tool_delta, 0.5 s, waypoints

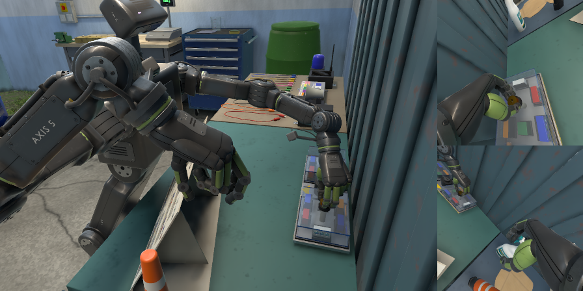R -28 278 366, 0 100 0, 100 0 -5, 46, tips 15 16 124, 24 77 126, 6 77 125, -10 40 66, -21 39 59. L 277 567 686, 0 100 -1, -3 1 100, 17, tips 23 -31 124, 23 -64 125, 6 -62 125, -10 -43 56, -22 -42 51. Base. Camera 660, -2 48 88, 100 5 0

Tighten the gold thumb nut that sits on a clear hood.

R500500500500500500500t500499500i500500500r500500500l500500500 L500500492500500501507t500504500i500495500m500495500r500500500l500500500 B500500500
